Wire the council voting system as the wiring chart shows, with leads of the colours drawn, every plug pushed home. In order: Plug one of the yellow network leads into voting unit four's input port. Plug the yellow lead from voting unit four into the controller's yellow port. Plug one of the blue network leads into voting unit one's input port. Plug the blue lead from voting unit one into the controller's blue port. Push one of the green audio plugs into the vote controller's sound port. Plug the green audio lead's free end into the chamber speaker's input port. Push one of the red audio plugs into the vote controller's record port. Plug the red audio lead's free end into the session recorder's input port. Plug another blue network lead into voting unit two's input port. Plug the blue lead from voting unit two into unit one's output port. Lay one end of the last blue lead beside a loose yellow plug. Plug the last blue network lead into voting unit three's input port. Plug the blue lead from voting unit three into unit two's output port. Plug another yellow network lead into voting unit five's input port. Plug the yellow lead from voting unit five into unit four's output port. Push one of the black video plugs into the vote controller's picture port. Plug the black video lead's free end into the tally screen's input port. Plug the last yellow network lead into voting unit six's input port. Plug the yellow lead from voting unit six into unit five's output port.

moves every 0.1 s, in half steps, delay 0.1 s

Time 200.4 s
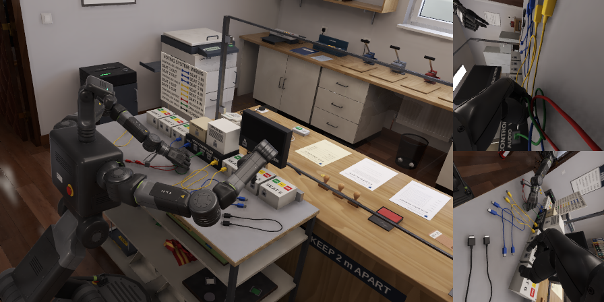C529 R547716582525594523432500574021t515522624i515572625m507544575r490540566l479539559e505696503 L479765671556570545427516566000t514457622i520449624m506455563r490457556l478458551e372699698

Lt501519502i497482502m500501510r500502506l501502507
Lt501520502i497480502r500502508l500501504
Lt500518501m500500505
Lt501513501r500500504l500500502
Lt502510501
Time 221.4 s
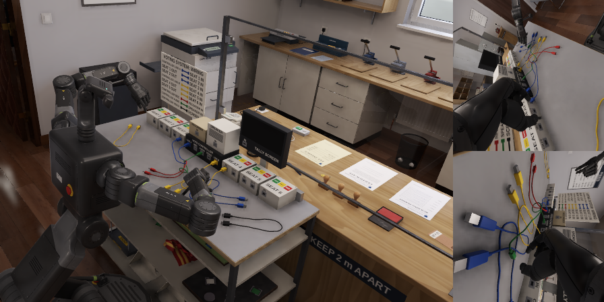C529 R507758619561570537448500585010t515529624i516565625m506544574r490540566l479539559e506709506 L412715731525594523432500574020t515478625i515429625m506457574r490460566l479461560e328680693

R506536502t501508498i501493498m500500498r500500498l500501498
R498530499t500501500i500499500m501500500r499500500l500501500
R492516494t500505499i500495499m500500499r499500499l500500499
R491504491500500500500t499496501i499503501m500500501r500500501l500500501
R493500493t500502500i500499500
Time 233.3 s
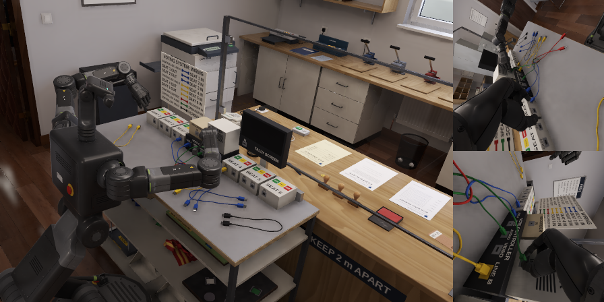C529 R506734685547571552436486576004t514533625i516558627m506545563r490543556l478542551e507702564 L412716731525594523432500574020t515478625i515429625m506457574r490460566l479461560e328680693

R490454421495498504500t501489500i499512499r500499503l500499503e519464435
R513460403491498506500t501490500i499512499m500499507r500498507l501498506e521476419
R531470394490498507500t501495500m500500505l501499504e518488417
R545478392487498508500i500502500m500500503r500499503l500500503e514494409
R550478393487498508500m500500502r500500502l500500502e508496413
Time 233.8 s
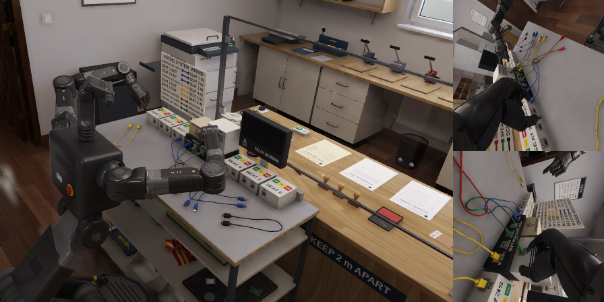C529 R509725661543577548436489576021t515522625i515572626m507544570r490540563l478540557e511696544 L412715731525594523433500574020t515478625i515429625m506457574r490460566l479461560e328680692

R550482393487498508500m500500502r500500502e504500419
R550484396487498508500m500500502r500500502e500502421
R551484394487496508500m500500502r500500502l500500501e496502426
R553486395487496508500m500500502e493500431
R553484395486498510500
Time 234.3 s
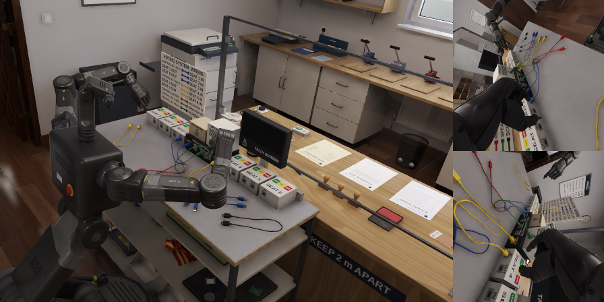C529 R522722635537584540435493575021t515522625i515571626m507544573r490540566l478540559e511696524 L412715731525594523432500574020t515478625i515429625m506457574r490460566l479461560e328680692

R554484394486498510500m500500502l501499501
R551484394487498508500
R553484395487498508500
R553484395487498508500
R552484397487498508500e488490465
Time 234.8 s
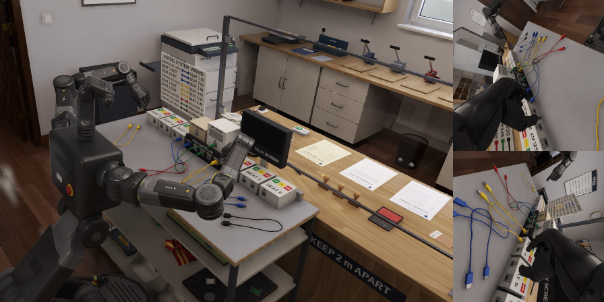C529 R536718606530591530434497575020t515522625i515571626m507544575r490540566l479539560e508697511 L412715731525594523432500574020t515478625i515429625m506457574r490460566l479461560e328680692

R550484396488498506500
R548484399489498505500
R540488416492498504500
R531490436492498504500
R519492460
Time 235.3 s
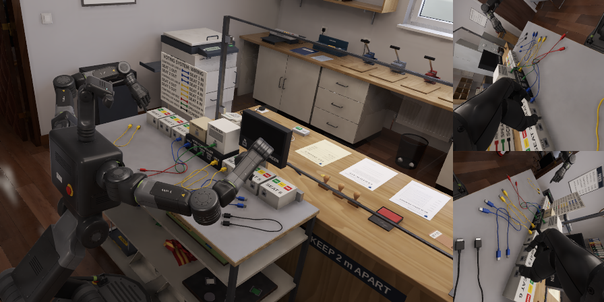C529 R546716586526594524433499574020t515522625i515571626m507544575r490540566l479539560e505695504 L412715731525594523432500574020t515478625i515429625m506457574r490460566l479461560e328680693

R510494480
R503498492
R500498497
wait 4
R497498500
hold
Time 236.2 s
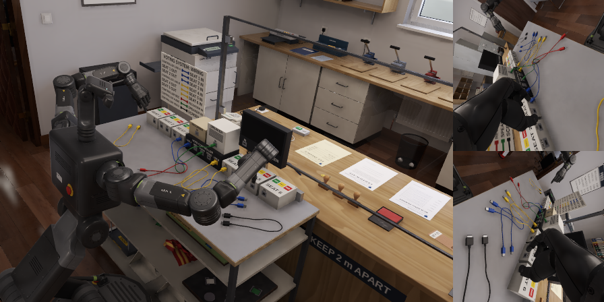C529 R547715583525594523432500574020t515522625i515571626m507544575r490540566l479539560e505695504 L412715731525594523432500574020t515478625i515429625m506457574r490460566l479461560e328680693

hold
hold
L488498489t500501500i500499500
L478498479
L466498468
L460496464
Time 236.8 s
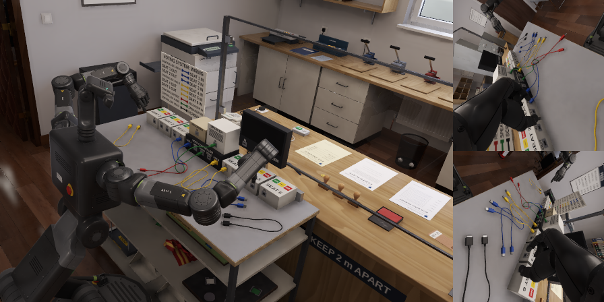C529 R547715583525594523432500574020t515522625i515571626m507544575r490540566l479539560e505695504 L410715728525594523432500574021t515478625i515428625m506457574r490460566l479461560e323682691

L461498465
L469498471
R498498499 L480498480
L488498489
hold
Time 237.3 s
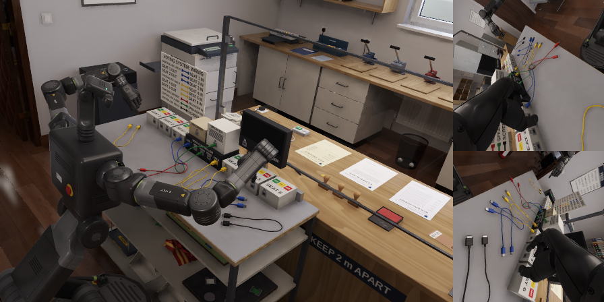C529 R547715583525594523432500574020t515522625i515571626m507544575r490540566l479539560e505695504 L402715721525594523432500574021t515479625i515428625m506457574r490460566l479461560e315687688

hold
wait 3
L497500500
hold
hold
hold
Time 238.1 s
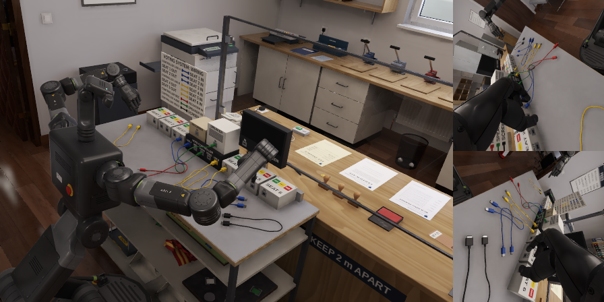C529 R547715583525594523432500574020t515522625i515571626m507544575r490540566l479539560e505695504 L402716721525594523432500574021t515479625i515428625m506457574r490460566l479461560e315687688

hold
L500498500501500498500
L502500501
L504504505505500496500
L505508506508500496500
L507512510511500495500
L508514513512502494500
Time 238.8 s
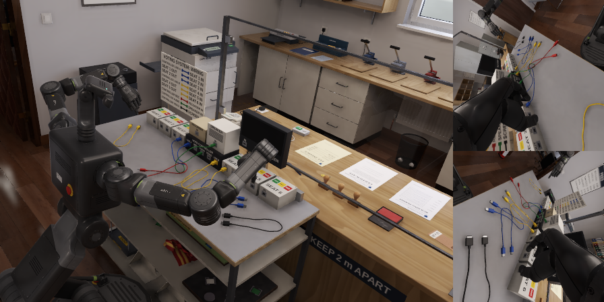C529 R547715583525594523432500574020t515522625i515571626m507544575r490540566l479539560e505695504 L403717723528592527433498574021t515479625i515428625m506457574r490460566l479461560e314688688

L510516517516502492500
L512518518520502490500
L513520519523502489500
L514522522524502487500
L515520523528502485500
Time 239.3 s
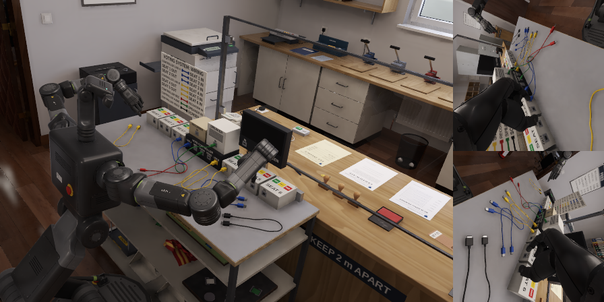C529 R547715583525594523432500574020t515522625i515571626m507544575r490540566l479539560e505695504 L406722728535585540433492574021t515479625i515428625m506457574r490460566l479461560e313691688

L516520526532502486500
L516518526536504484500
L516516526539504484500
L514514525542506483500
L514508525546506484500
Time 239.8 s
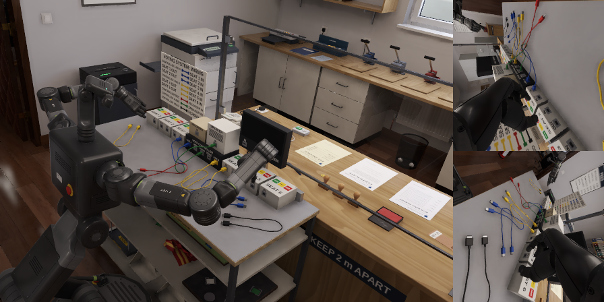C529 R547715583525594523432500574020t515522625i515571626m507544575r490540566l479539560e505695504 L412726736548561563434477571021t515479625i515428625m506457574r490460566l479461560e309696686

L512502521550506482500
L512496518553508481500
L509488511557508482500
L505480506563508481500
L502470501567508482500
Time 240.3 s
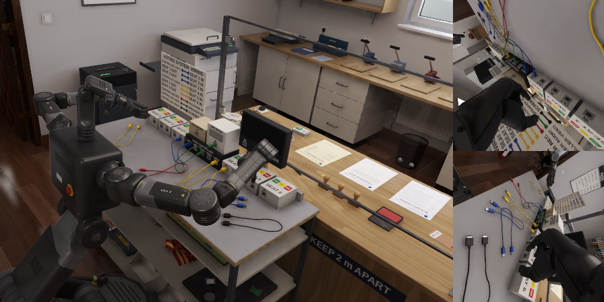C529 R547715583525594523432500574020t515522625i515571626m507544575r490540566l479539560e505695504 L415724741558523578433458561021t515479625i515428625m506457574r490460566l479461560e303701682

L496460495573508484500
L489448487583508483500
L481438482589506485500
L472432477596502490500
L467430474598498497500
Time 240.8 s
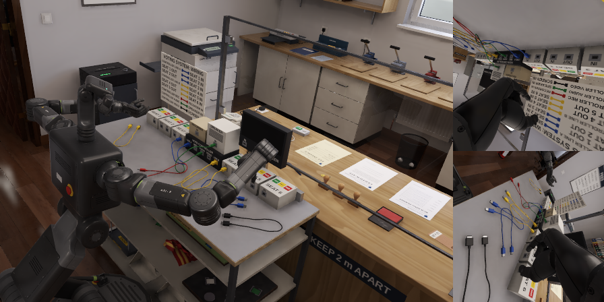C529 R547715583525594523432500574020t515522625i515571626m507544575r490540566l479539560e505695504 L412707738561454564428434521021t515479625i515428625m506457574r490460566l479461560e296706676

Re501500498 L462432470596492500500e476490475
L460436469596486503500e478482479
Re501500498 L460438464597482505500e481482479
L459440461597480505500e484492478
Re501498498 L463442456599478507500e486486482
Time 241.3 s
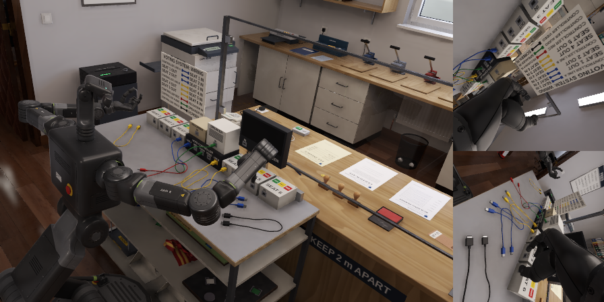C529 R547715583525594523432500574020t515522625i515571626m507544575r490540566l479539560e505695504 L403692729559422520431438462021t515479625i515428625m506457574r490460566l479461560e291704669

L468442448599476507500e490484486
L478444438598474504500e494484491
L486440426598474497500e498482499
L496442416599476489500e509484509
L504438402597480481500e516488519
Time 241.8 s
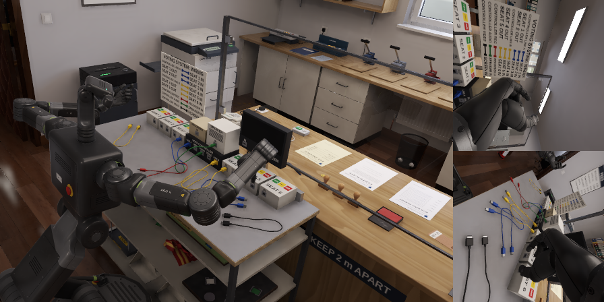C529 R547715583525594523432500574020t515522625i515571626m507544575r490540566l479539560e505695504 L397677711562430466446493416021t515479625i515428625m506457574r490460566l479461560e289700668

L512434383595486467500e530498534
L511418361592494447500e546502550
L505416339585504426500
L485410332570514410500
L461416344551526404500
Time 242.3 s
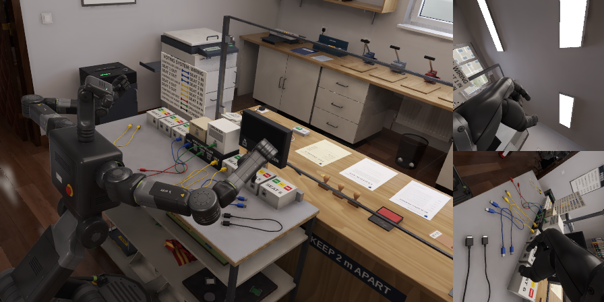C529 R547715583525594523432500574020t515522625i515571626m507544575r490540566l479539560e505695504 L396657670534453419477580444021t515479625i515428625m506457574r490460566l479461560e302701681

L441426367537538411500e608522572
L424438382530546416500e616522565
L410450399527554421500
L403462416527558428500
L400476431529558435500e623490534
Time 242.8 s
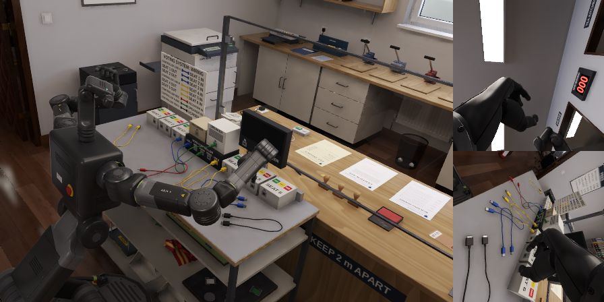C529 R547715583525594523432500574020t515522625i515571626m507544575r490540566l479539560e505695504 L374643641470476408525591468021t515479625i515428625m506457574r490460566l479461560e330704696

L400490443530558438500e621488527
L401504459531556439500e623482517
L407516473530554440500e617474508
L414524486529552442500e614468498
L425532498528550444500e607464491
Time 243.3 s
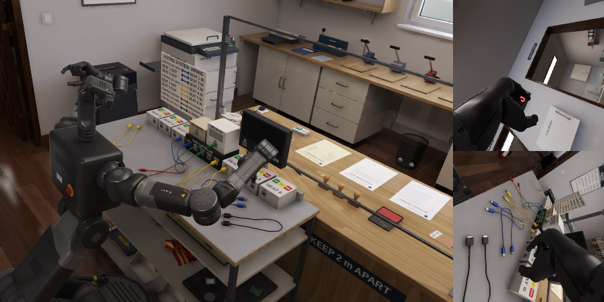C529 R547715583525594523432500574020t515522625i515571626m507544575r490540566l479539560e505695504 L349647633430526434557576470021t515479625i515428625m506457574r490460566l479461560e360699700

L438536507524546446500e603464483
L447540516521544446500e601464476
L460542521520542448500e596460468
L473544525518540451500e586458463
L483542527515538452500e582458458
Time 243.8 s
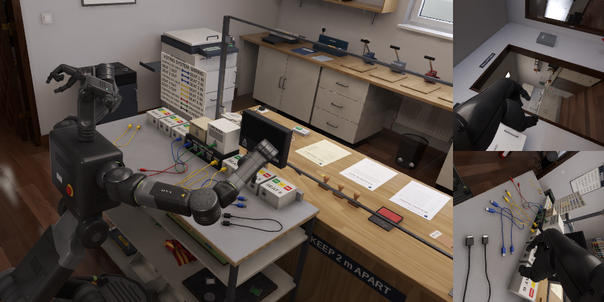C529 R547715583525594523432500574020t515522625i515571626m507544575r490540566l479539560e505695504 L338658637432566466573554458021t515479625i515428625m506457574r490460566l479461560e385689693

L491540530513536455500e576464456
L499536529509534457500e571464452
L506532526509534460500e561464455
L511530525508532461500e557464452
Re500494500 L514526522506528465500e549468452
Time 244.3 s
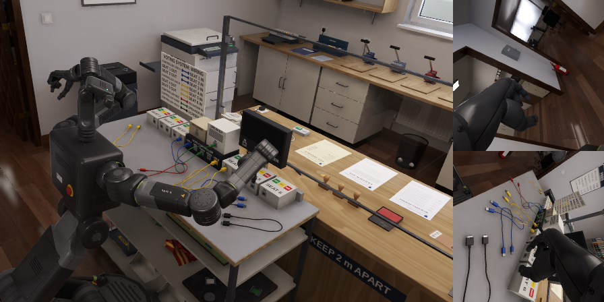C529 R547715583525594523432500574020t515522625i515571626m507544575r490540566l479539560e505694504 L339669645457590491573530439021t515479625i515428625m506457574r490460566l479461560e401680682

L518526520502526467500e547474452
L522522518502524470500e540476455
L522516513501522474500e538476454
L522512511502520477500e534478456
L521512508501520478500e529480459
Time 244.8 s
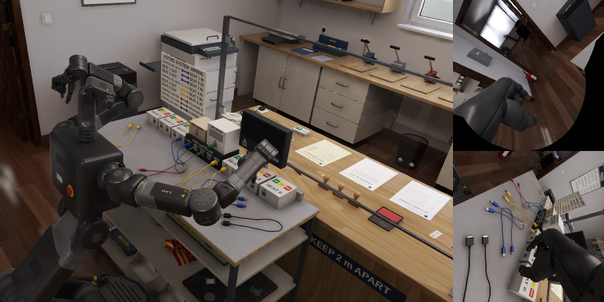C529 R547715583525594523432500574020t515522625i515571626m507544575r490540566l479539560e505694504 L345675650481598500564512424021t515479625i515428625m506457574r490460566l479461560e412674670

L520512507498516482500e522488466
L517508507499514484500e520488468
L514506505499512487500e514486470
L510504503498510489500e513490478
L509504501499508492500e512496484
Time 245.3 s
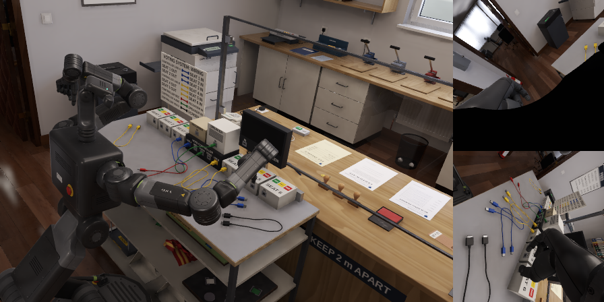C529 R547715583525594523432500574020t515522625i515571626m507544575r490540566l479539560e505695504 L351678651496600501555503416021t515479625i515428625m506457574r490460566l479461560e416671663

L506502502500506493500e508494486
L504502501499504494500
hold
hold
L496500502
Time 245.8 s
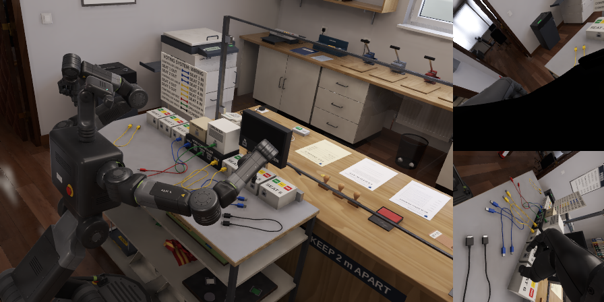C529 R547715583525594523432500574020t515522625i515571626m507544575r490540566l479539560e505695504 L353678651500600500551500414021t515479625i515428625m506457574r490460566l479461560e417670661

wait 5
L496500502
hold
hold
hold
L497510500t500495500i500505500e498506506
L497524500t500494499i500504499r500500499e494514515
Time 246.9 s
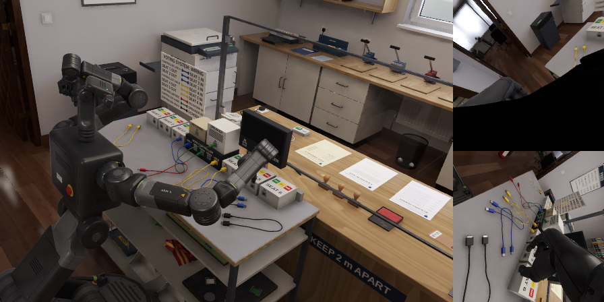C529 R547715583525594523432500574020t515522625i515571626m507544575r490540566l479539560e505695504 L353679652500600500551500414020t515478625i515429625m506457574r490460566l479461560e417671662

L496538502t500497500i500501500r499500500e490526532
L496546502t500498500i500501500e482528536
L496550502t501492499i501508499m500500498r500500499l500500499e486534537
L497550500500502500500t500499500i499500500m500500501r501500500l500501500e492530521
L497538500t500502500i499499500m500500501l501500500e502524511
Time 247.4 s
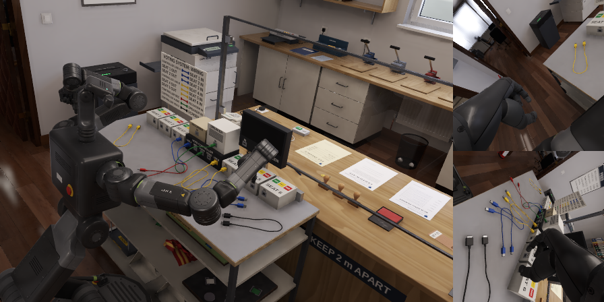C529 R547715583525594523432500574020t515522625i515571626m507544575r490540566l479539560e505695504 L353690652500600500551500414009t515470624i516435625m506457573r490460565l479461559e414678669

L500522500r500500501
hold
hold
L496498502
hold
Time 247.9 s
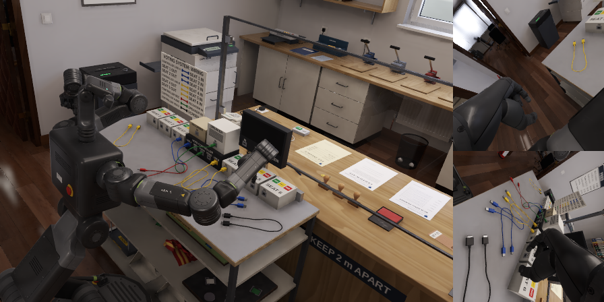C529 R547715583525594523432500574020t515522625i515571626m507544575r490540566l479539560e505695504 L353693652500600500551500414014t515474624i515433625m506457574r490460566l479461560e414680670

hold
B500497500
B500490500
B500479500
B500467500
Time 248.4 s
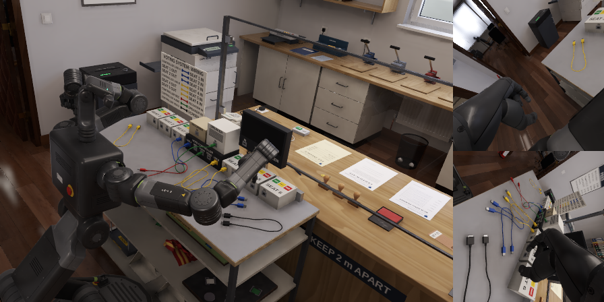C529 R549715581526594523432500574020t515522625i515571626m507544575r490540566l479539560e508695501 L355693650500600500551499414014t515474624i515433625m506457574r490460566l479461560e417680667

B499457500
B499449500
B499445500
B500444501
B500445501
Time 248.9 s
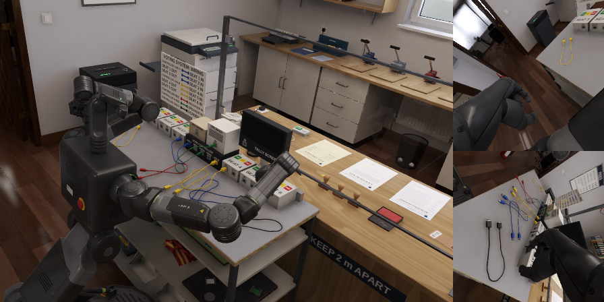C529 R570715558525594524432500574020t515522625i515571626m507544575r490540566l479539560e526695481 L375693626500600500551500414014t515474624i515433625m506457574r490460566l479461560e435680647

B500448500
B499453500
B499462500
B499471500
B500482500
